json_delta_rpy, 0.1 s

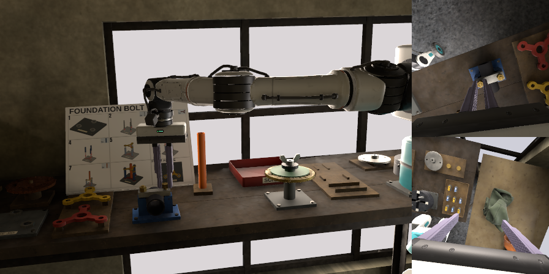R 347 -480 323, 0 0 -100, 0 -100 0, 128. L 368 667 94, 0 -1 -100, 26 97 -1, 16. Base. Camera -718 797 471, 95 -22 -22, -23 -97 -3

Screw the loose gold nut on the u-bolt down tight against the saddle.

{"left": {"position": {"x": 0.4, "y": -1.1, "z": -1.0}, "rotation": {"roll": 0.2, "pitch": -0.1, "yaw": -12.6}, "grip": 0.00}}
